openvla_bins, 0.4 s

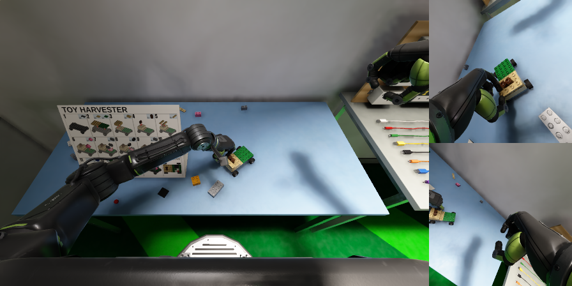R 359 -106 374, 0 59 81, -17 -80 58, 11, tips 18 28 107, 18 66 108, 7 43 74, -10 40 66, -22 39 59. L 39 60 702, -2 61 79, -79 48 -39, 4, tips 19 -33 106, 19 -59 108, 6 -45 63, -10 -43 56, -22 -42 51. Base. Head 0 54. Camera 1414, 0 -59 -81

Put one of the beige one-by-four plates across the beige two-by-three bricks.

128 128 128 128 128 128 30 128 128 128 128 128 128 128 128 128 128 128 128 128 128 128 127 124 122 128 128 128 34 127 132 128 127 122 128 128 129 133 129 130 132 128 130 131 128 128 128 128 128
